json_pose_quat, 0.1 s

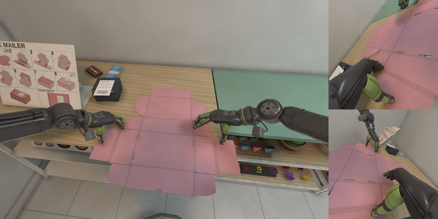R 451 -127 51, -13 29 -95, 41 89 21, 96, tips 15 -12 123, 21 106 124, 4 106 125, -13 107 122, -28 104 102. L 430 273 15, -1 -1 -100, -82 57 0, 86, tips 14 5 124, 21 -96 126, 4 -97 125, -12 -97 122, -28 -97 106. Base. Head 7 48. Camera 97 8 569, 66 8 -74, 12 -99 0
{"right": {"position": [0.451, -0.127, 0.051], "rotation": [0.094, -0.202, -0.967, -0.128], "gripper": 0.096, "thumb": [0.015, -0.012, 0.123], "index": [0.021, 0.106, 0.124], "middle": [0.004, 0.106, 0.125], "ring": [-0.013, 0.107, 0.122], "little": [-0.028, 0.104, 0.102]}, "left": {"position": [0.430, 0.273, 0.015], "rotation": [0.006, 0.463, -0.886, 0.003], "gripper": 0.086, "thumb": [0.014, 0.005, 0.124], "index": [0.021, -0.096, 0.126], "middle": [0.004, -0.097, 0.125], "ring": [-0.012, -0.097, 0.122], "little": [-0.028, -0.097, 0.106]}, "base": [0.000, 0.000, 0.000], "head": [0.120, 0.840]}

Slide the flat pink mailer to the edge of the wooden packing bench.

{"right": {"position": [0.464, -0.118, 0.033], "rotation": [0.098, -0.226, -0.964, -0.106], "little": [-0.028, 0.104, 0.103]}, "left": {"position": [0.427, 0.275, 0.001], "rotation": [0.007, 0.467, -0.884, 0.010], "gripper": 0.071, "thumb": [0.018, -0.011, 0.126], "index": [0.021, -0.093, 0.126], "middle": [0.004, -0.095, 0.125], "little": [-0.028, -0.098, 0.106]}}
